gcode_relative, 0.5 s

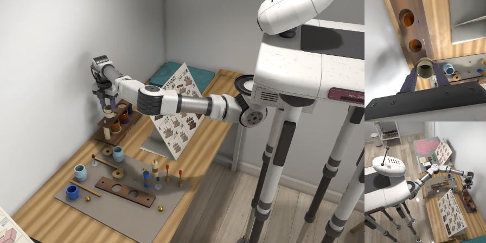R 859 -70 200, -1 0 -100, -99 14 1, 41. Base. Camera 217 1004 1126, 20 -74 -64, -96 -28 1

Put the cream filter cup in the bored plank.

G91 G1 X11.4 Y-45.1 Z-15.1 A0.0 B0.2 C0.5 S36.2
